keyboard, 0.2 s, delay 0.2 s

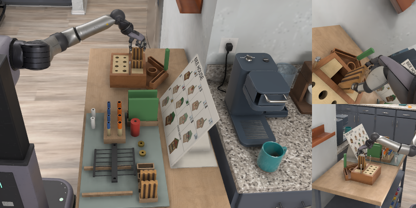R -36 910 1477, 0 100 0, 100 0 5, 34, tips 12 7 105, 13 70 106, 5 37 52, -8 36 46. Base. Camera 1897, 4 65 76, 100 -6 0

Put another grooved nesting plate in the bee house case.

> x15
